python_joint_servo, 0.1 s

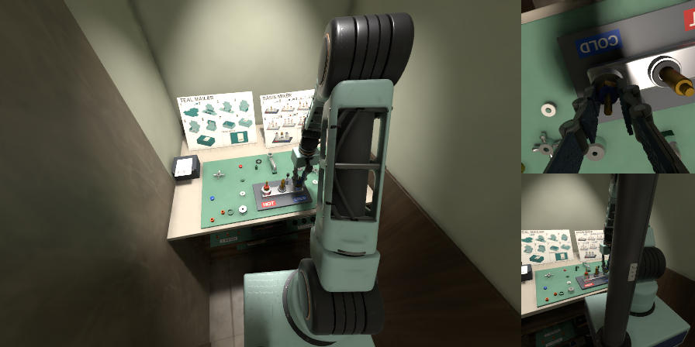R joints 4 33 -8 111 8 36 -24, 480 -82 95, 0 0 -100, -13 99 0, 24. Torso joints 399. Base. Camera -2 129 713, 66 -5 -75, -8 -100 0
arm.servo_j([0.063, 0.579, -0.145, 1.940, 0.136, 0.634, -0.423])
arm.gripper.move(0.024)
torso.move(0.399)
base.move(0.000, 0.000, 0.000)

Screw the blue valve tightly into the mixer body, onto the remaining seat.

arm.servo_j([0.064, 0.574, -0.144, 1.944, 0.137, 0.626, -0.424])
arm.gripper.move(0.035)
